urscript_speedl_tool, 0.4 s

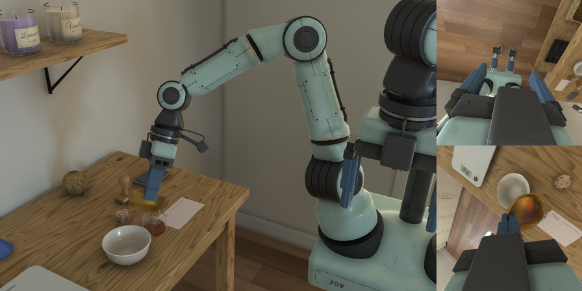R -151 524 806, -25 90 -36, -26 30 92, 5. L 219 316 457, 0 100 0, -87 0 49, 94. Camera 1470, 0 45 89, 100 0 0

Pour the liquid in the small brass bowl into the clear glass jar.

speedl(in_tool([-0.002, 0.003, -0.006, 0.16, 0.08, 0.03]), a=5) # right
rq_move(255) # right
speedl(in_tool([0.000, 0.000, 0.000, 0.00, 0.00, 0.00]), a=5) # left
rq_move(0) # left
